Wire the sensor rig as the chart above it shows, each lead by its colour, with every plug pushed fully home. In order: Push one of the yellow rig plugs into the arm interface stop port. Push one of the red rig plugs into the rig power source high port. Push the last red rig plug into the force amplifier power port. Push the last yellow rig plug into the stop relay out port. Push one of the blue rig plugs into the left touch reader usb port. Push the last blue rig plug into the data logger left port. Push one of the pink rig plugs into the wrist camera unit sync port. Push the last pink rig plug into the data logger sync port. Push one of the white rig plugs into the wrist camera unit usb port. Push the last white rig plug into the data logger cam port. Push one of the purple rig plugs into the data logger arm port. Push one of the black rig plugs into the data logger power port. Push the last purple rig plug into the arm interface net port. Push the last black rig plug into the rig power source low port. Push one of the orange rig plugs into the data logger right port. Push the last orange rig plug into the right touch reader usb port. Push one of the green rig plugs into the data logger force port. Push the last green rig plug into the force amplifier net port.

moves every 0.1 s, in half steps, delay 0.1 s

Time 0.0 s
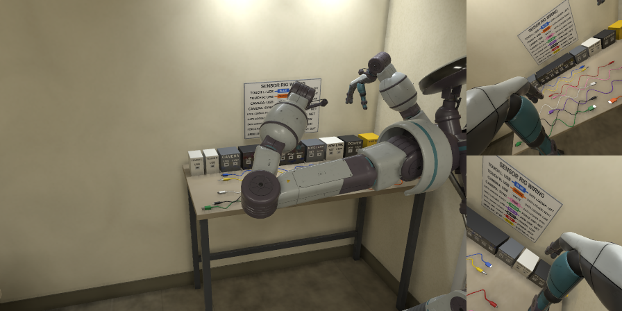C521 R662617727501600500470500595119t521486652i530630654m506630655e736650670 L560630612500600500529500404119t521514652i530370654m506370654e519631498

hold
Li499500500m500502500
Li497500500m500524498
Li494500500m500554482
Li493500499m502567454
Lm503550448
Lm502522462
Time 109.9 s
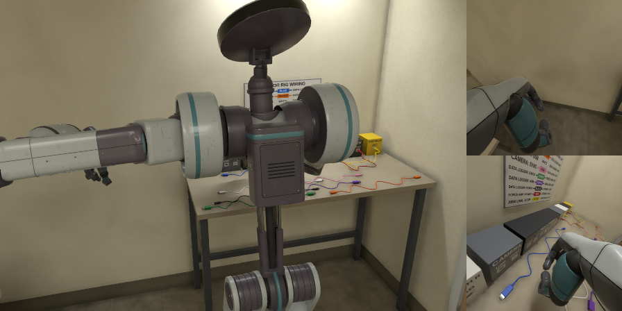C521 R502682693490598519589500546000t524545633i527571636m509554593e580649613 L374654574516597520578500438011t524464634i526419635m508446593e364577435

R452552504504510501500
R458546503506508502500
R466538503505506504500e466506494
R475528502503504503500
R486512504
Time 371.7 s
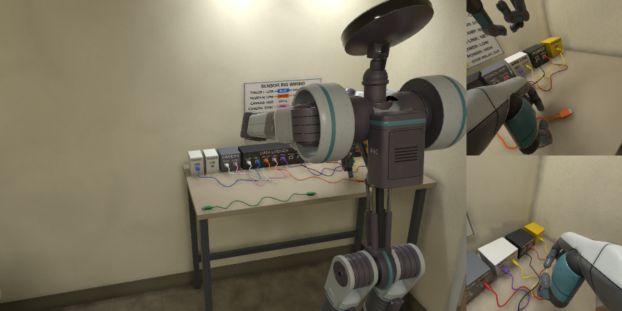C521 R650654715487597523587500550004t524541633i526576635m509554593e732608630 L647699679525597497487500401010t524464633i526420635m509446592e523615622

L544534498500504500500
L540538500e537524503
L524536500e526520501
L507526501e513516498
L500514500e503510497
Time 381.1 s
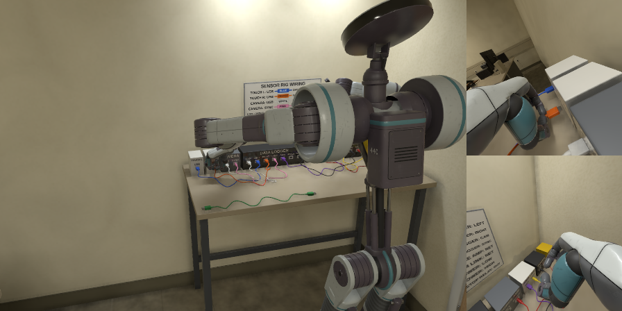C521 R635626713480582553587490548004t524541633i526576635m509554593e729604634 L475697701487598512597510522000t524453634i528434636m509444580e477612595

L500502500m500500501
hold
hold
hold
L500500503
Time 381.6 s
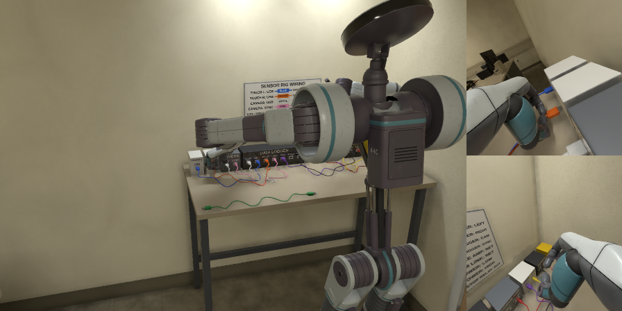C521 R635626712480582553587490549004t524541633i526576635m509554593e729604634 L474698701487598512597510522000t524453634i528434636m509444580e477613595

L499500504
L500500506e505494507
L500500506
L499500507
L498502506
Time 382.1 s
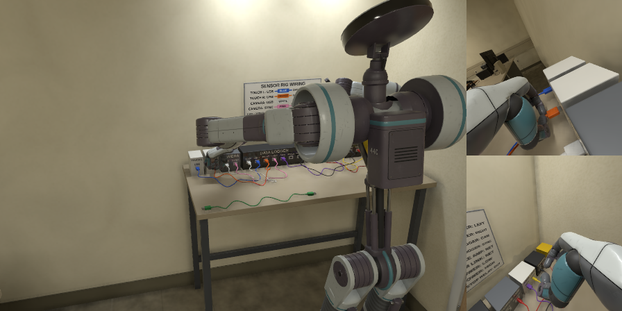C521 R635626712480582553587490548004t524541633i526576635m509554593e729604634 L474698702487598512597510522000t524453634i528434636m509444580e478612596

L498500506t501495498
Lt501494497i501505497m500500499
Li501506497
Lt501493497i501507496
Lt501492496m500500499
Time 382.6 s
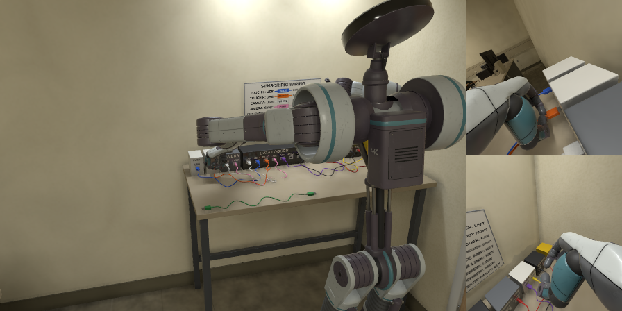C521 R635626712480582553587490549004t524541633i526576635m509554593e729604634 L474698702487598512597510522000t524453633i528434636m509444580e479612597

L499500504t502492496i502508495
hold
hold
hold
hold
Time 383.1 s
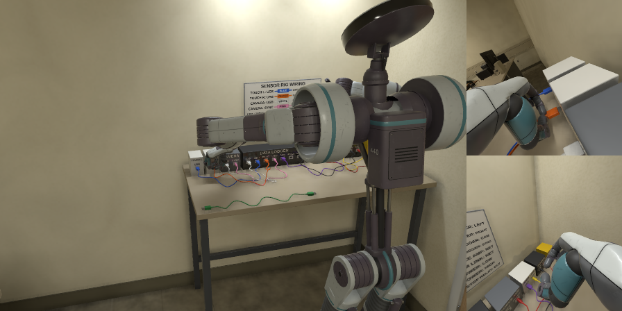C521 R635626712480582553587490549004t524541633i526576635m509554593e729604634 L474698702487598512597510523000t524453634i528434636m509444579e479612597

R500502503 L502500501
L503500497
L501502496
L502502494t501493497i500507496
L501500496t501495498i500505497
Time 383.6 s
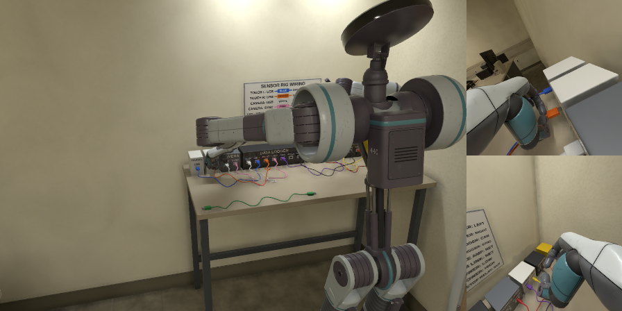C521 R635626712480582553587490548004t524541633i526576635m509554593e729604634 L474698702487598513597510522000t524453634i529434636m509444579e478612596

Lt501496498i500504498
Lm500500501
hold
hold
hold
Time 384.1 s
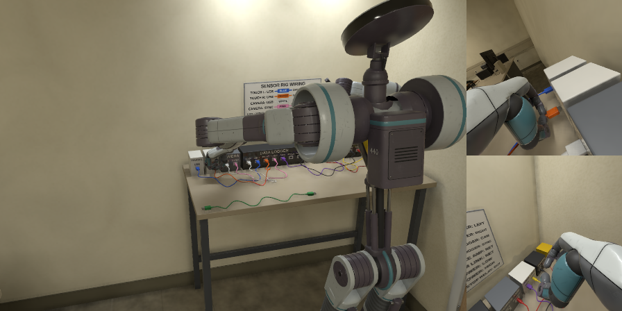C521 R635626712480582553587490549004t524541633i526576635m509554593e729604634 L474698701487598512597510522000t524453634i528434636m509444580e478612596

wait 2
L500498500499500504500
L503498500498500509500
L504498501498500509500
L503498500498500509500
L499498502
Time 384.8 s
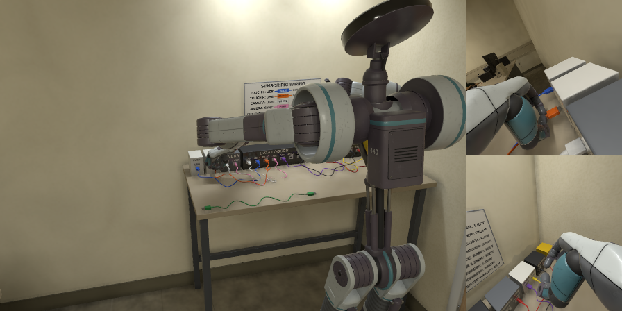C521 R635626712480582553587490548004t524541633i526576635m509554593e729604634 L475697701483598511596514522000t524453634i528434636m509444580e479612597

L500500503
L499500504
L500500506
L498500506
L499500507
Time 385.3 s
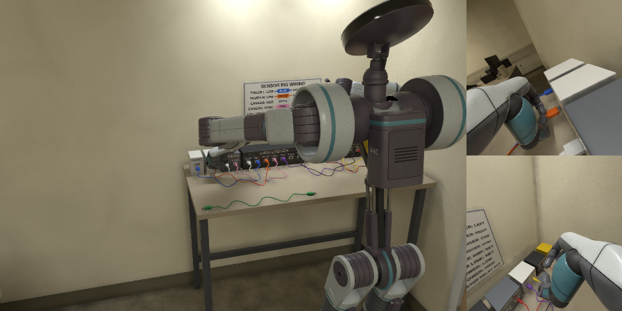C521 R635626712480582553587490549004t524541633i526576635m509554593e729604634 L474697702481598511596517522000t524453634i528435636m509444580e480612598

Lt501495498m500500501
Li501505497m500501500
L499500504t501494497i501506496m500500499
Lt501493497i501507496
Lt501492496i501508495
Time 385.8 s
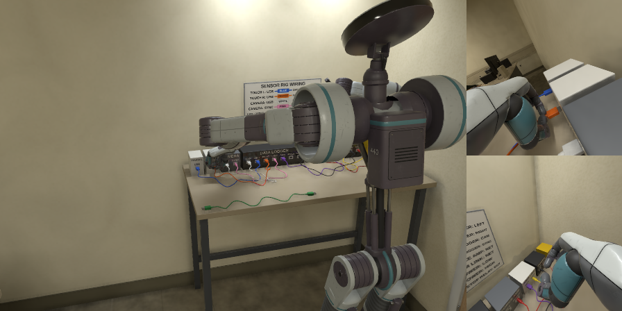C521 R635626712480582553587490549004t524541633i526576635m509554593e729604634 L474697702481598511596517522000t524453634i528434636m509445580e481612598

Li502508495
hold
hold
L500500500
L503500497
L502502494
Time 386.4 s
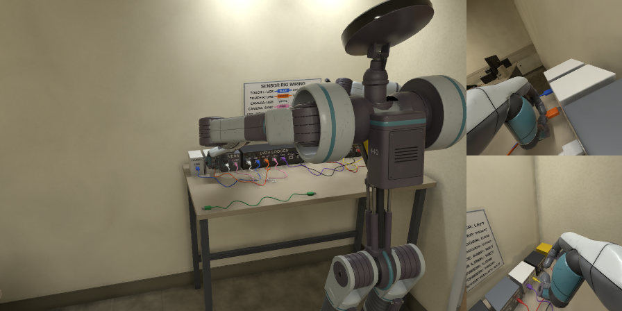C521 R635626712480582553587490549004t524541633i526576635m509554593e729604634 L474697702481597511596517522000t524453634i528434636m509444579e480612598

L501502493t501494497i500506496
Lt501496498i500504497
hold
Lm500500501
Li501504498
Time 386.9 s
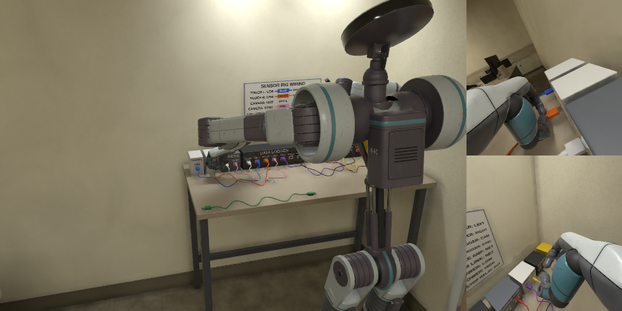C521 R635626712480582553587490549004t524541633i526576635m509554593e729604634 L475697701481598511596517522000t524453634i528434636m509444579e480613597

hold
hold
hold
hold
L498502499500500503500
L497504500499500504500
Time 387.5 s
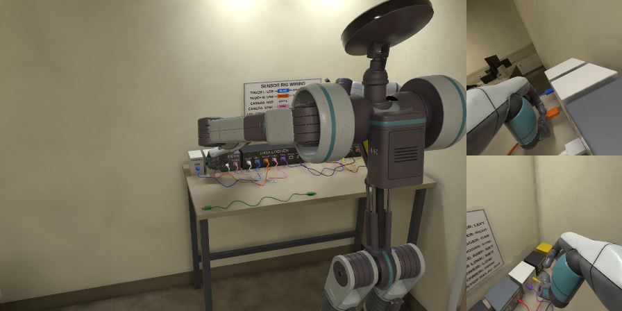C521 R635626712480582553587490549004t524541633i526576635m509554593e729604634 L475697701481598511596517522000t524453634i528434636m509444580e480613597

hold
L497500503
L499498504
L499500504
L499500507
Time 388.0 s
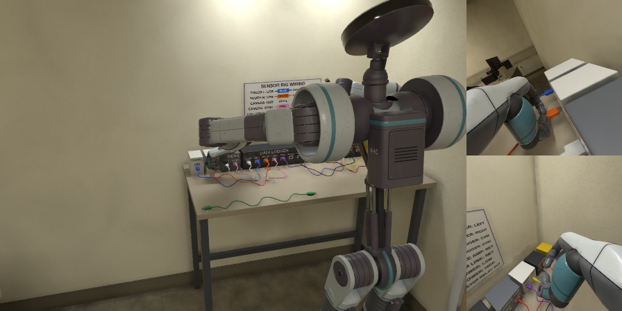C521 R635626712480582553587490549004t524541633i526576635m509554593e729604634 L474698702479597510596519522000t524453634i528434636m509444580e480613598

L498500506
L499500504
Li501505497m500500501
Lt501495498m499500500
Lt501494497i501506496m500500499
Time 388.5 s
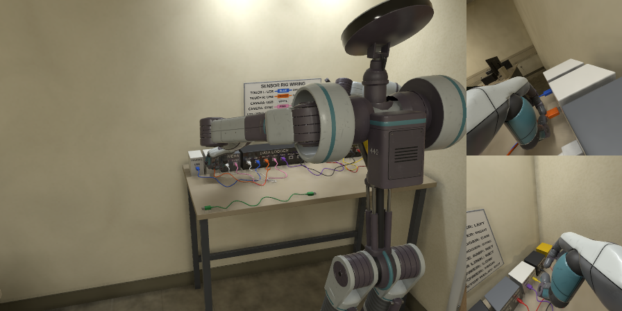C521 R635626712480582553587490549004t524541633i526576635m509554593e729604634 L474698702479597510596518522000t524453634i528434636m509444580e481613599

L500500503t501493497i501507496
L500498506t501492496i501508495
L498498509t502492496e506492508
L498498511
L500498513
L498500514
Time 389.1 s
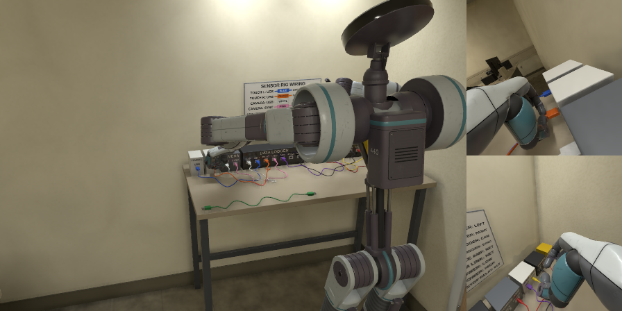C521 R635626712480582553587490548004t524541633i526576635m509554593e729604634 L474697703479597510596519522000t523453634i528434636m509444579e482612600

L497500516
hold
L499502510
hold
L501500508
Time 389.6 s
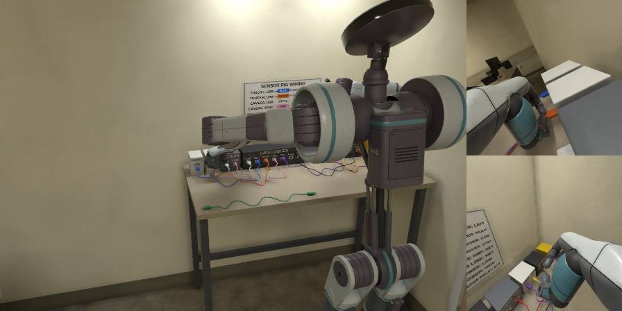C521 R635626712480582553587490549004t524541633i526576635m509554593e729604634 L473697704479597510596519522000t524453633i528434636m509444579e483612601

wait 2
L500500506t501496498i501504498
L502500501t501500500i500501500
L503500500t500501500i500499500
L501502498
L501502498t500502500i500498500
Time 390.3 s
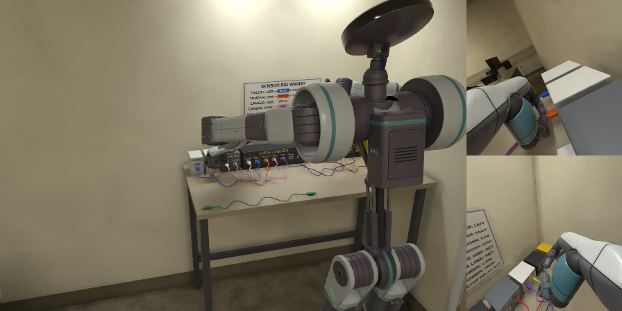C521 R635626712480582553587490548004t524541633i526576635m509554593e729604634 L473697704479597510596519522000t524453634i527433636m509444579e483612600

L500500497t500502500
Lt500505500i499494500m500500501
L500498500t500506500i499492499m500501506
L500496500t500504500m500500507
L500488500m500500507
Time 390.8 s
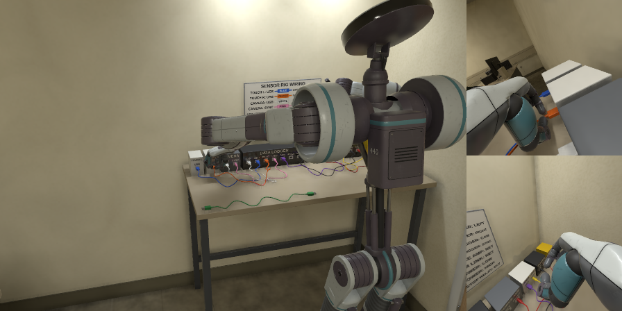C521 R635626712480582553587490549004t524541633i526576635m509554593e729604634 L474697704479597510596519522001t524458634i527428636m509445581e482612600

L503474497m500500507
L509460492m500501506
L525452474501510498500m500501505
L542452457501520498500e446466459
L560458443501528498500e440466451
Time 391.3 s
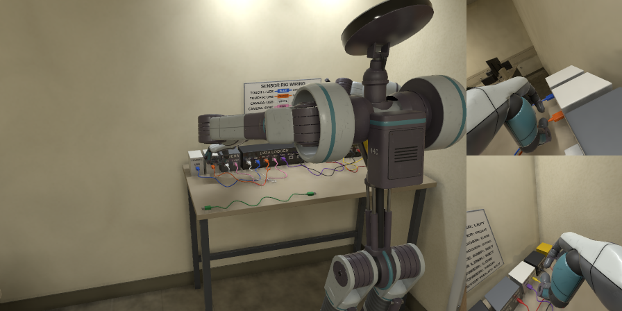C521 R635626712480582553587490549004t524541633i526576635m509554593e729604634 L476690702479597512596518520004t524460634i526424635m509446592e478609597

L572468441501532496500e447474452
L578480446500536494500e455484454
L579488454500538494500e466486460
L579494460498538493500e473488467
L581496461499538492500e475492471
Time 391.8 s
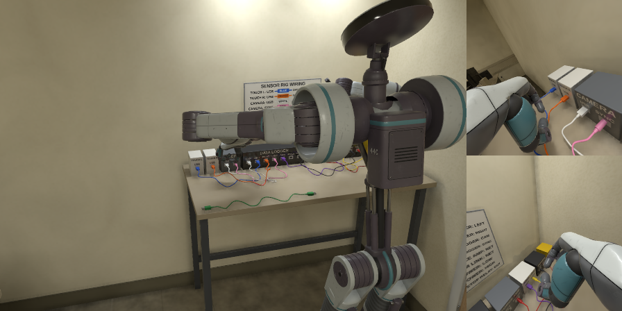C521 R635626712480582553587490549004t524541633i526576635m509554593e729604634 L494682688486597519598516491004t524460634i526424635m509446593e466603586

L579496463501540493500e478494473
L579498463500540494500e480494475
L578494464500540494500e483492477
L579496463501538493500e484494478
L581500459501538493500e484498478
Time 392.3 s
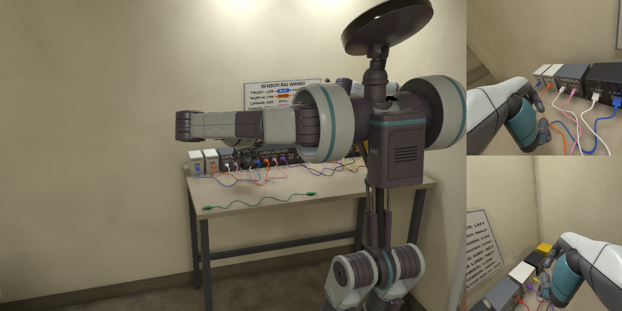C521 R635626712480582553587490549004t524541633i526576635m509554593e729604634 L515681679497598522590512458004t524460634i526424635m509446593e461601579

L581500459500540494500e487498481
L580504456498540493500e490498484
L582506454498538493500e492500485
L581508451497538495500e494502489
L583508453497540495500e495502493
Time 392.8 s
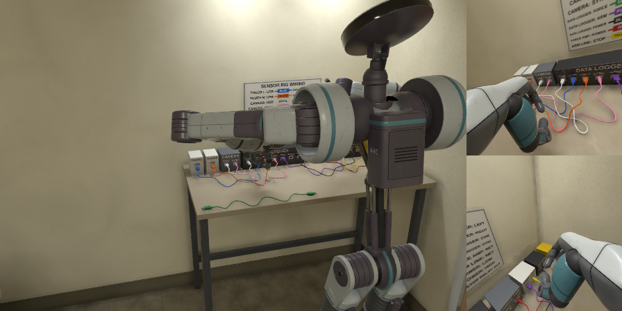C521 R635626712480582553587490549004t524541633i526576635m509554593e729604634 L536681668509597521571508430004t524460634i526424635m509446593e458600575

L583508453495540493500e497502495
L582506454497540492500e500504497
L582506454498540493500e502504501
L580514453498538493500e503508505
L579526457497536495500e509514511
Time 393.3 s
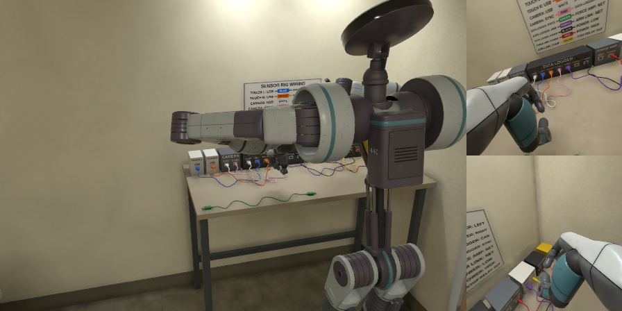C521 R635626712480583553587490549004t524541633i526576635m509554593e729604634 L558683655519597513543504410004t524460634i526424635m509446593e458601575

L574542460497534495500e514522512
L561556466498530496500e515530510
L548560472498524496500e513534509
L533554481497516497500e512530508
L523542486497512497500e510524506
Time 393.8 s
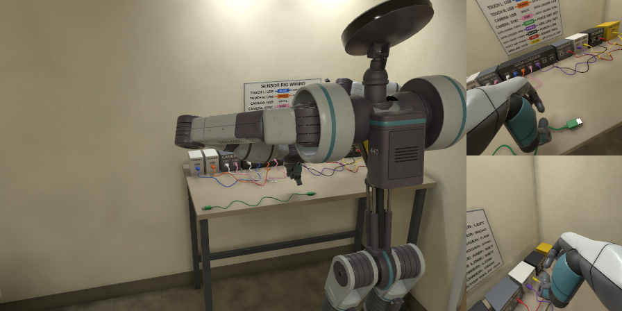C521 R635626712480582553587490548004t524541633i526576635m509554593e729604634 L575693645525597505517501401004t524460634i526424635m509446593e461607578

L514522493e506512502
L505510497e503504500
hold
hold
hold
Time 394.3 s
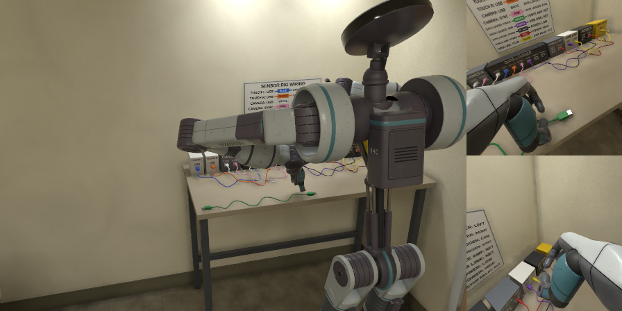C521 R635626712480582553587490548004t524541633i526576635m509554593e729604634 L579698643526597503512500401004t524460634i526424635m509446593e463610579

hold
hold
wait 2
L514510502t501503500i500497500
L527522505t500504500i499496500
L534534506
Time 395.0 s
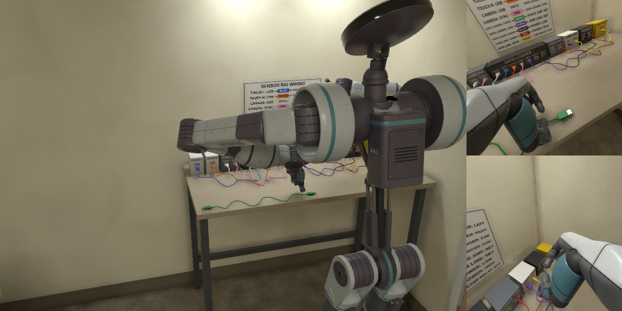C521 R635626712480582553587490549004t524541633i526576635m509554593e729604634 L579699643526597503512500401005t524460634i526423635m509446593e464611580

L529538506t500502500e527530521
L517538502e518524513
L506528500
L498516499
hold
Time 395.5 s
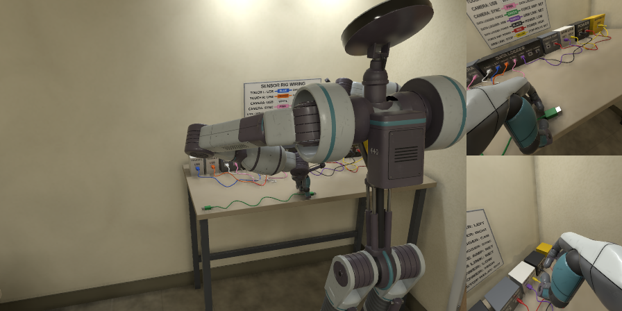C521 R635626712480582553587490549004t524541633i526576635m509554593e729604634 L585708644526597503512500401010t524464633i526420635m509446593e469618584

hold
hold
L500500500t499498500i500502500
L500498500t500495500i501505500
hold
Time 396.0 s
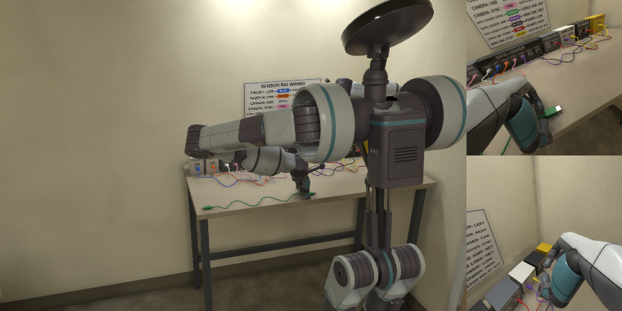C521 R635626712480582553587490549004t524541633i526576635m509554593e729604634 L585708644526597503512500401009t524463633i526420635m509446593e469618584

Li501505500
Lt500498500i501505500
Li500505500
Lt499498500i500505500
Lt500501500i500502500
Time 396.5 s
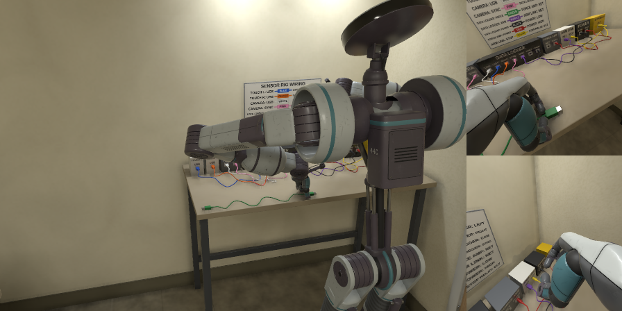C521 R635626712480582553587490549004t524541633i526576635m509554593e729604634 L585708644526597503512500401000t525458633i527428636m509446593e469618584

Lt500498499i501503499m500500499
Lt501495498i501504498m500500496
Lt500499500i500501500m499500500
Lt500497501i500503501
Lt500497501
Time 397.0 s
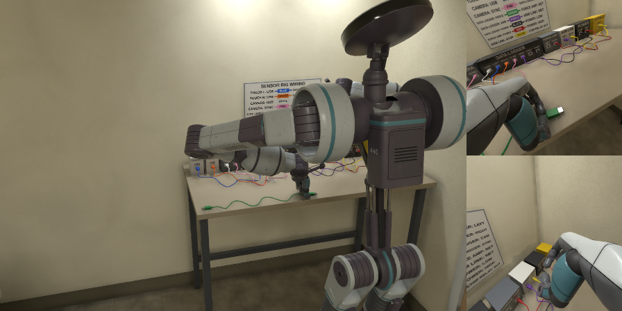C521 R635626712480582553587490549004t524541633i526576635m509554593e729604634 L585708644526597503512500401000t525455632i528433634m509446590e469618584

hold
Lt500499500i500502499
Lt500496498i501505497m501500498
Lm501500497
Lm500500496
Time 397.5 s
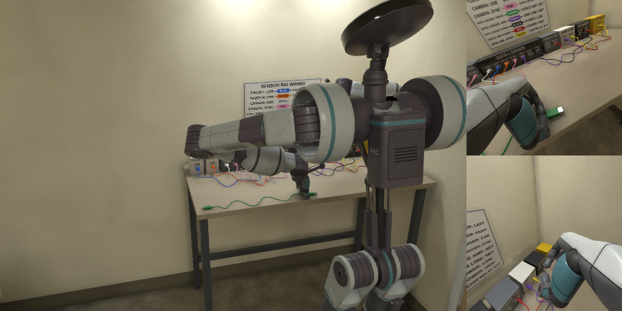C521 R635626712480582553587490549004t524541633i526576635m509554593e729604634 L585708644526597503512500401000t524454633i528434636m508446592e469618584

Lm500500496
Li501505498m500500496
R509500502 L499492502t501495497i501506497m500500496
R525500505 L499474504
R540500508 L500454516502492501500t501493497i501506497m500499497e499476510
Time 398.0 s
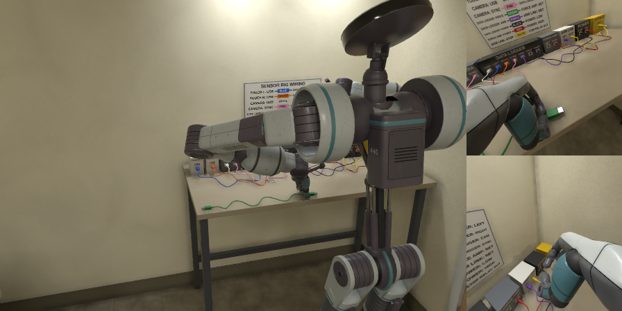C521 R635626712480582553587490549004t524541633i526576635m509554593e729604633 L585707644526597503512500401000t524454633i528434636m509446586e469618584

R552500510 L501440527502480501500e510476522
R556500511 L502434541500470500500t501492496i502507496m500499497e518480531
R551504512 L504436551498464499500e527486539
R538502509 L503444558500462500500t501492496i501508496m500499497e536490544
L502458559500462503500e543498545
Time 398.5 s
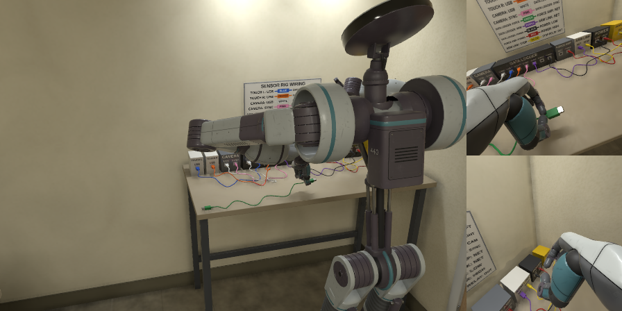C521 R647626715480583553587490548004t524541633i526576635m509554593e738602627 L585693652525596508530500405000t524454633i529435635m509445582e471613589

L500476558499460502500e547508546
R497500500 L503488558500460500500e552514544
L502492559502460501500e554516544
L502492559500460503500e557514541
L503494558500460503500e558514540
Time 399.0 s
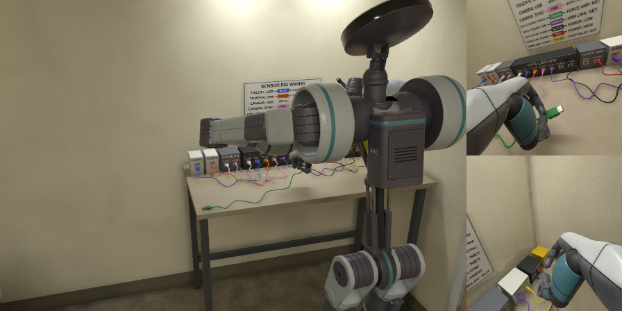C521 R649626716480582553587490549004t524541633i526576635m509554593e739602626 L585686667521596516560500420000t524454634i528435636m509444580e483614600

L503494558502460501500e560514538
L503496558502460501500e560514538
L502502559502460501500e564518536
L503504561502460501500e565518535
L503504558502460501500e568516532
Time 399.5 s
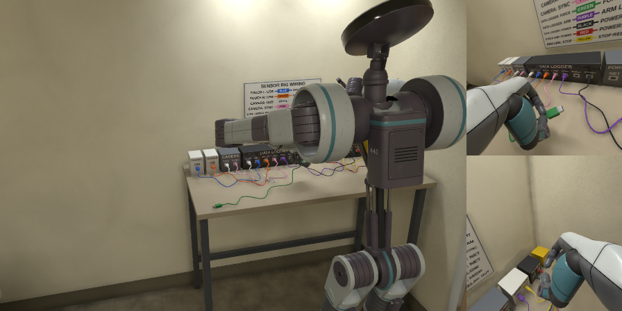C521 R649626716480583553587490548004t524541633i526576635m509554593e739602626 L585685683514597522584500446000t524454634i528435636m509444580e497618609

L503506558499460502500e569516530
L503506558500460500500e572514530
L503508558502462501500
L503508558502462501500
L502510559502462501500
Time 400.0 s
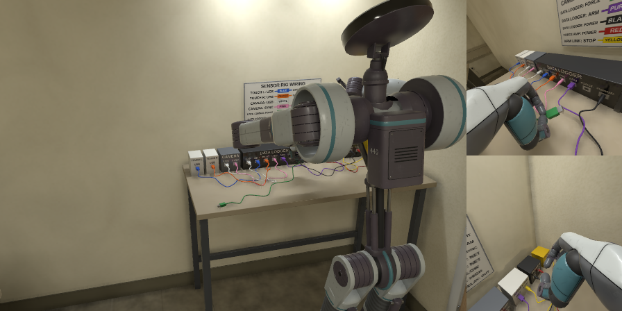C521 R649626716480583553587490548004t524541633i526576635m509554593e739602626 L585687698506597525598499479000t524454634i528435636m509444580e515622617

L503514558502462501500
L503516555502464501500e585502523
L502516549502468501500e581498519
L502514541502472501500e571498516
L501514530502478501500
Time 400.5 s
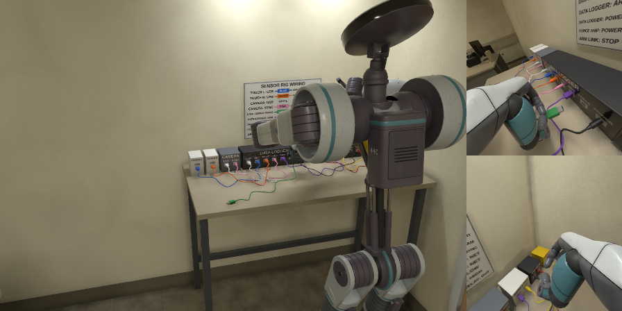C521 R649626716480582553587490548004t524541633i526576635m509554593e739601626 L585690713497597525599500512000t524454634i528435636m509444580e535624622

L500508521502486501500
R500496500
hold
hold
L500500500502500501500
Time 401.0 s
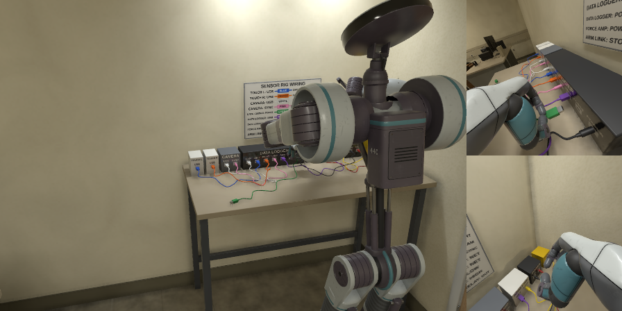C521 R649626716480582553587490549004t524541633i526576635m509554593e739602626 L585692717494597524597500523000t524454634i528435636m509444580e544624624

hold
hold
hold
hold
L499506507495498496500
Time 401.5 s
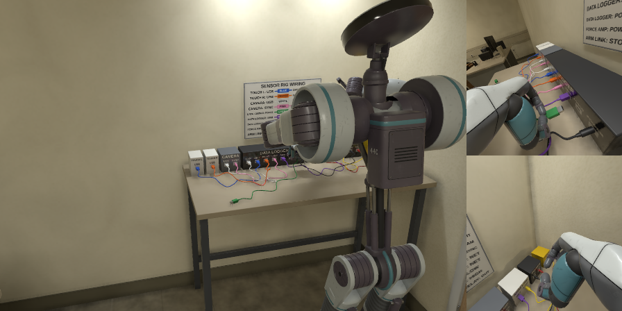C521 R649626716480582553587490549004t524541633i526576635m509554593e739602626 L585692717493597525597501523000t524454634i528435636m509444580e544624624

L498514514489496491500e525484508
L496520520485494490500e538476511
L496520523484494488500e551478512
L497522521484494488500e559488508
L497516521487494491500e557490507
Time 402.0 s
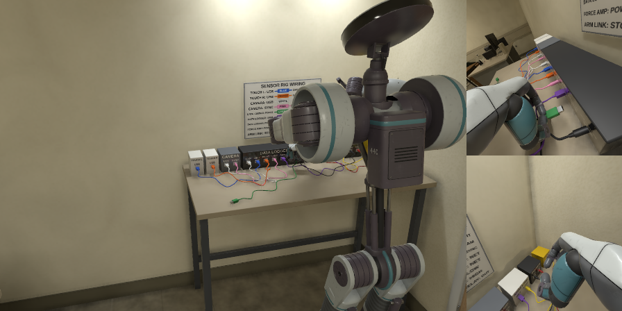C521 R649626716480583553587490548004t524541633i526576635m509554593e739601626 L585697721500599514596496527000t524454634i528435636m509444580e552620626

L496508520492496493500e549490505
L497504516
L497498510500500500500
L497502503
hold
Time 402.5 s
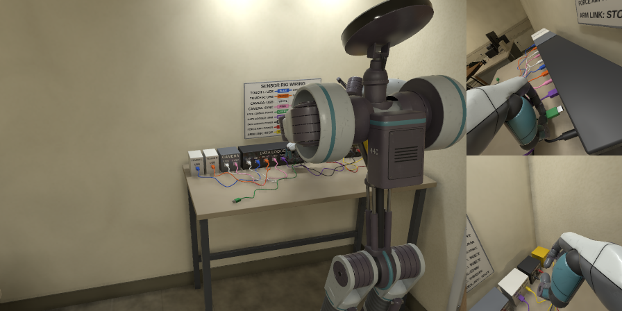C521 R649626716480582553587490548004t524541633i526576635m509554593e739601626 L584699725504600508595494530000t524454634i528435636m509444580e564618627

hold
hold
hold
L500500503
L498498506
L499498507
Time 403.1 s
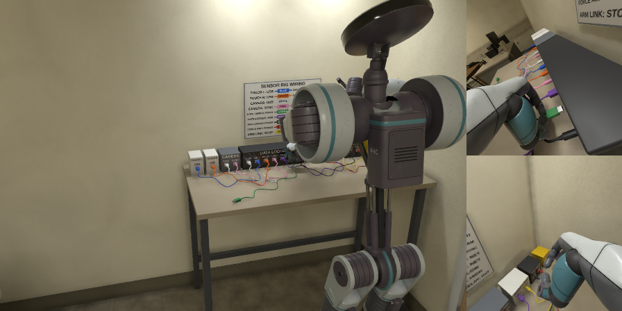C521 R649626716480582553587490549004t524541633i526576635m509554593e739602626 L584699725504600508595494530000t524454634i528435636m509444580e564618627

hold
L499502504
L498500506
L499500507
L500500506
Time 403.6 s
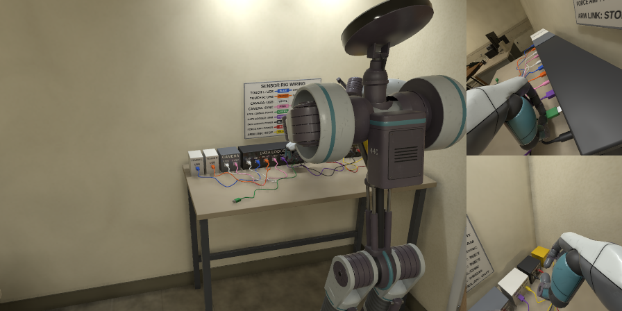C521 R649626716480582553587490549004t524541633i526576635m509554593e739602626 L584699727504600508595494530000t524454634i528435636m509444580e567617627

hold
L499500502
hold
L499500502
hold
